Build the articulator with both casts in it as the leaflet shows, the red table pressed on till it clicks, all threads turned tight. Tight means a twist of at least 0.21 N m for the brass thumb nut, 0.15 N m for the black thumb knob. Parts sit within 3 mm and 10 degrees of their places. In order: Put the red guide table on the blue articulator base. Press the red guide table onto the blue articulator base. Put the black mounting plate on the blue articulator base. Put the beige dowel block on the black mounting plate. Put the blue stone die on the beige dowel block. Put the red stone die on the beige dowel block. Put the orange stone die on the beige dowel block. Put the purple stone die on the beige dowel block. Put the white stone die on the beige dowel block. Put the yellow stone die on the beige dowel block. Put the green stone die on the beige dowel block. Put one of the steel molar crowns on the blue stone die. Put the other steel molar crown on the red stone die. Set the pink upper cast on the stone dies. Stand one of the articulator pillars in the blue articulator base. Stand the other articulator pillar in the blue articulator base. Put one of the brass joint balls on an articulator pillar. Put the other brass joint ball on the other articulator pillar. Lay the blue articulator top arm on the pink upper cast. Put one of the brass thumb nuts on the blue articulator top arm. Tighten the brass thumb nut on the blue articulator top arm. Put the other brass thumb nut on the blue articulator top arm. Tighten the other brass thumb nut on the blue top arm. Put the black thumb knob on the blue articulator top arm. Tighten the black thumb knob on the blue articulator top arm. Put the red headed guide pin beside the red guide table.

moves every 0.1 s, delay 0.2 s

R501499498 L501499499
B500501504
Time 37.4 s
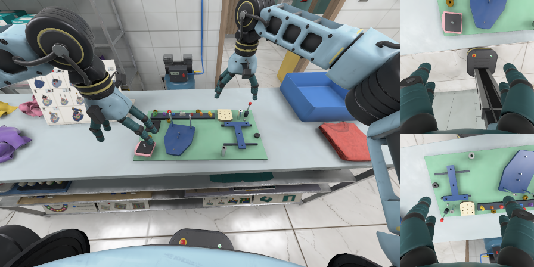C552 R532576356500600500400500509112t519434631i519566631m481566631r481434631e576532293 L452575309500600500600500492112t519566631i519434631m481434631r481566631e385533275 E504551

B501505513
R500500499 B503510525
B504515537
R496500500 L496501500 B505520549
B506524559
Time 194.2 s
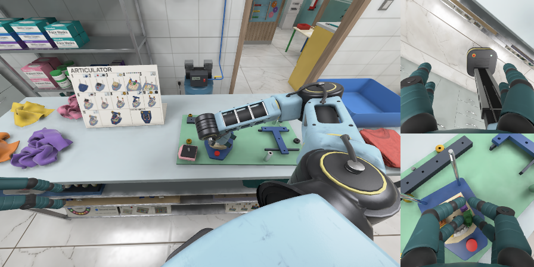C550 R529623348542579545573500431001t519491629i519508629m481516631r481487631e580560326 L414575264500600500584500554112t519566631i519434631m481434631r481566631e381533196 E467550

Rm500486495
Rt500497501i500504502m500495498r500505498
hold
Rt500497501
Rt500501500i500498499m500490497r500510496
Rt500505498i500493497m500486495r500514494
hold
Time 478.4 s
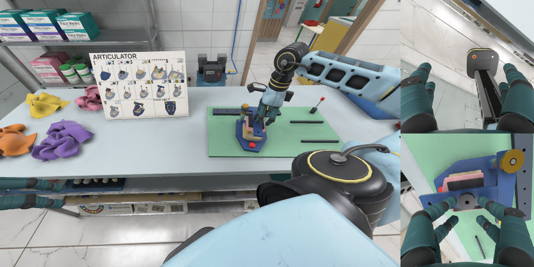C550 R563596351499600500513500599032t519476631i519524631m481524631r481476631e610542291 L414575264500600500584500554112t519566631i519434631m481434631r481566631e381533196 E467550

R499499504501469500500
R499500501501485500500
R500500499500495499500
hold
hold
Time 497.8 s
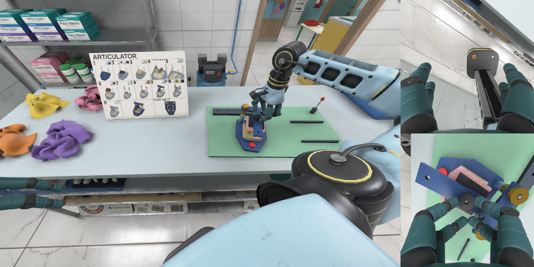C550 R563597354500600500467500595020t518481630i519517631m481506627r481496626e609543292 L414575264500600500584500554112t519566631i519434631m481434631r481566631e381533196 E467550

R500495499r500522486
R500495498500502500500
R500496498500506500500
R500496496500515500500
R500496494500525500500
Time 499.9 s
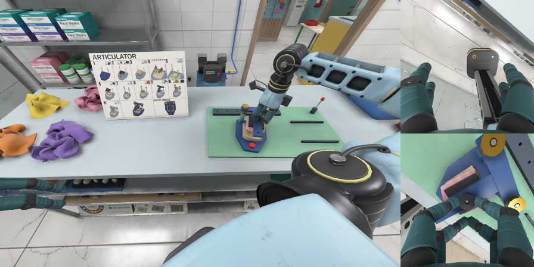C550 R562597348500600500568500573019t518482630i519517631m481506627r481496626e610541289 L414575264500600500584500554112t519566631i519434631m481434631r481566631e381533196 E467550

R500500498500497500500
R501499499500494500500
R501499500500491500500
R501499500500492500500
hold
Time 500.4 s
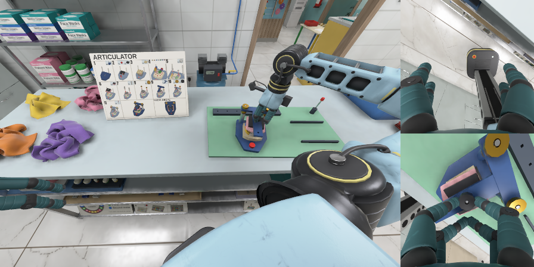C550 R562597349500600500564500577019t518482630i519517631m481506627r481496626e610541289 L414576264500600500584500554112t519566631i519434631m481434631r481566631e381533196 E467550

hold
hold
R500497499
R500495499
R500495498500503501500
R499496498500508501500
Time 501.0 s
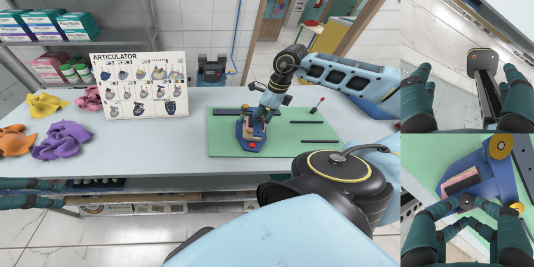C550 R562597349500600500561500580019t518482630i519517631m481506627r481496626e610541289 L414576264500600500584500554112t519566631i519434631m481434631r481566631e381533196 E467550

R498496496501520500500
R496496495501533500500
R494496494501548500500
R491496494500561501500
R489496496500568501500e498503506
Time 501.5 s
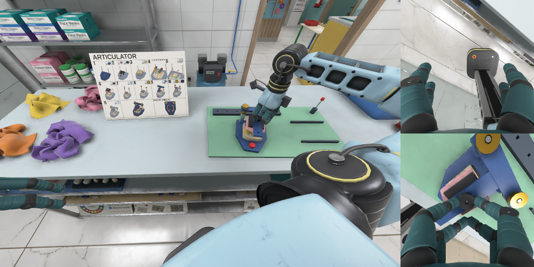C550 R561597348501600500584500554019t518482630i519517631m481506627r481496626e610541289 L414575264500600500584500554112t519566631i519434631m481434631r481566631e381533196 E467550

R488497498500571501500
R488497500501572500500
R489497502501572500500
R490496505501572500500
R491497507501572500500
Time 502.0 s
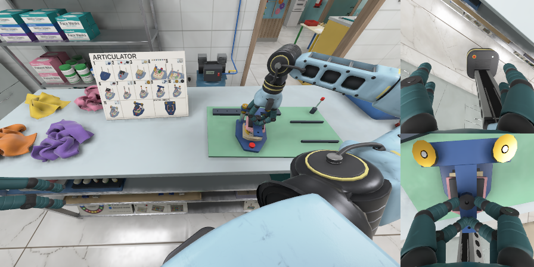C550 R556596347500600500589500455019t518482630i519517631m481506627r481496626e609541292 L414575264500600500584500554112t519566631i519434631m481434631r481566631e381533196 E467550

R493497508501572500500t501523490i499462477
R495497509501572500500
R498497510501572500500e496508510
R500497510501571500500
R502497509500563500500
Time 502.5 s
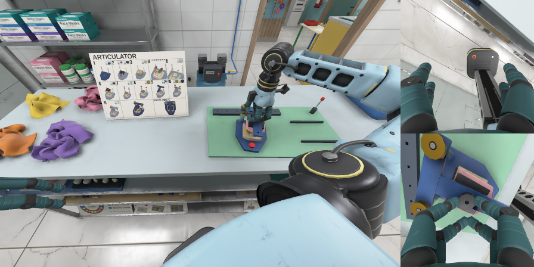C550 R554597351500600500502500400019t518482630i519517631m481506627r481496626e607543297 L414575264500600500584500554112t519566631i519434631m481434631r481566631e381533196 E467550

R503497507500551500500
R502497504500532499500
R501497501501516499500
hold
hold
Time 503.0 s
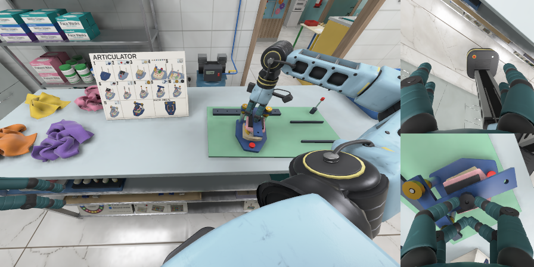C550 R554597354499600500439499420020t518482630i519517631m481506627r481496626e606544298 L414575264500600500584500554112t519566631i519434631m481434631r481566631e381533196 E467550

hold
R501497500500509500500
R502497501500517500500
R502497501500516500500
hold
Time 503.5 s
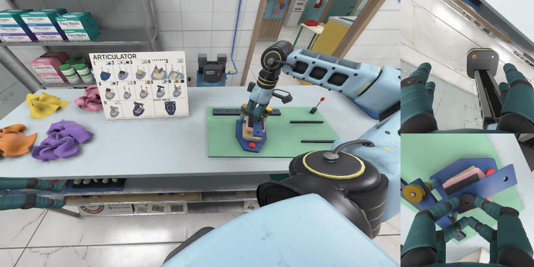C550 R555597355499600500432500426020t518482630i519517631m481506627r481496626e607544298 L414575264500600500584500554112t519566631i519434631m481434631r481566631e381533196 E467550

hold
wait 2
Rt501512496i499479491m500488494r500512494
Rt501500500i500499500m500499500r500499500
Rt500498500i500502500m500502500r500498500
Rt500496500i500504500m500504500r500496500
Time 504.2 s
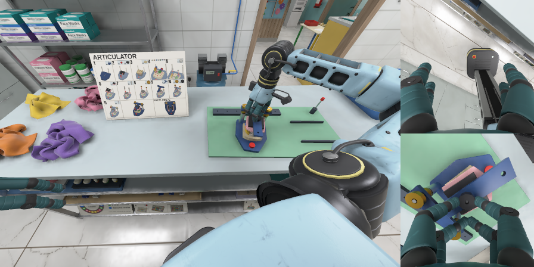C550 R555596355499600500427500432021t518481631i519518632m481507627r481495627e607544298 L414575264500600500584500554112t519566631i519434631m481434631r481566631e381533196 E467550

Rt500494500i500505499m500510501r500489501
Rt500493500i500505499m500512503r500486503
Rt500498500i500503499m500512503r500486503
Rm500509503r500490503
R500497498500498500500
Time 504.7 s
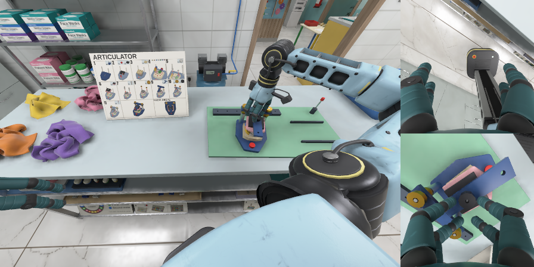C550 R555596355499600500427500432035t518474631i519525631m481518629r481482629e607544298 L414576264500600500584500554112t519566631i519434631m481434631r481566631e381533196 E467550

R499493498500496500500t501501500m500504501
R499489498500493500500
R499488498500492500500r500498500
R499490498500493500500
R500493498r500499500
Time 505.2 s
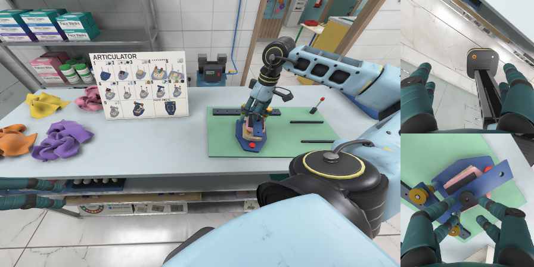C550 R555593355499600500431500427033t519475631i519525631m481524631r481477631e607544298 L414576264500600500584500554112t519566631i519434631m481434631r481566631e381533196 E467550

hold
hold
hold
R504494501501501500500t500504500i500496500m500496500r500504500
R510489503502503501500t500502500i500496499m500495499r500504499
R525490510504507504500t500503500i500496500m500497500r500503500
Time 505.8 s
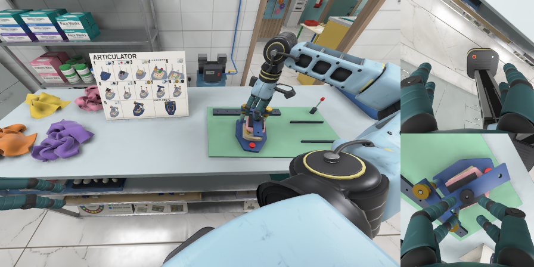C550 R555592355499600500434500425033t519476631i519525631m481524631r481476631e607544298 L414576264500600500584500554112t519566631i519434631m481434631r481566631e381533196 E467550

R541495516506511506500t500503500i500495499m500495499r500505499
R556498522509516508500t500501501i500499501m500500501r500501501
R565500525511518509500t500503499i500495499m500494498r500505499e510489468
R568500526512520509500t500500501i500501501m500501501r500499501e509494470
R569501527513520508500e507498476
